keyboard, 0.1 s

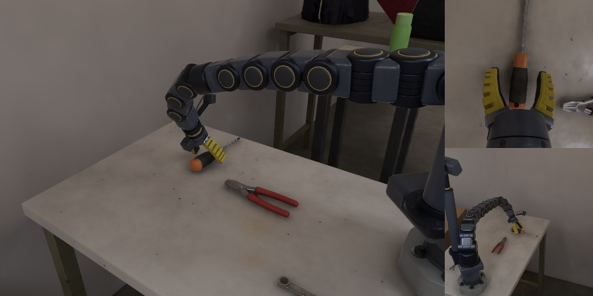R -45 499 840, 29 88 37, 81 -2 -59, 59. Camera 526, -1 50 87, 100 1 0

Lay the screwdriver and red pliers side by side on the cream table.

> d1 f2 x1
